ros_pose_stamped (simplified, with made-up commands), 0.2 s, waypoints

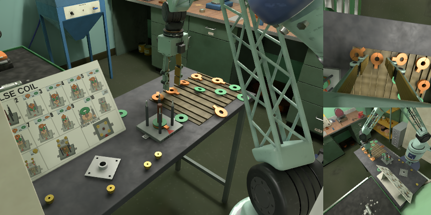R 634 -512 59, 0 0 -100, -21 -98 -1, 68. Base. Camera 57 509 693, 44 -71 -55, -85 -53 0
pose: {position: {x: 0.6340, y: -0.5118, z: 0.0586}, orientation: {x: -0.994, y: 0.105, z: -0.001, w: 0.002}}
gripper: {position: 0.0681}
base: {forward: 0.0000, left: 0.0000, turn_left: 0.000}

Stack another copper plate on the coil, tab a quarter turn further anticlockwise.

pose: {position: {x: 0.6340, y: -0.5118, z: 0.0526}, orientation: {x: -0.995, y: 0.101, z: -0.001, w: 0.002}}
gripper: {position: 0.0679}
base: {forward: -0.0001, left: -0.0001, turn_left: 0.000}
